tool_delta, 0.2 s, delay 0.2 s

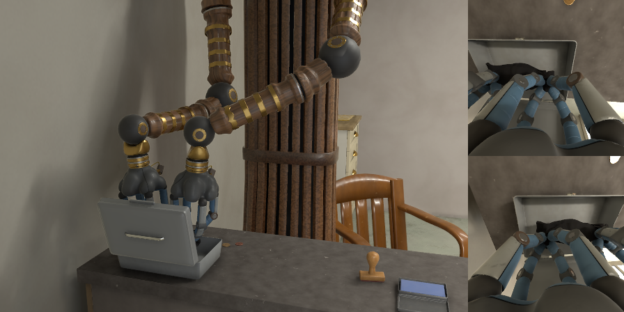R -245 482 1267, 11 99 -3, 42 -7 -90, 6, tips 0 -11 179, 17 1 179, 1 14 178, -14 1 179. L -121 481 1223, -10 99 4, 90 8 43, 7, tips 0 15 177, 14 0 179, -1 -12 179, -17 1 177. Camera 577, 0 21 98, 100 1 0

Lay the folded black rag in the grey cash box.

R498495538499500501494t500533475i456499463m499457464r544499463 L500501539501500501493t500472479i455499462m501543462r541499466
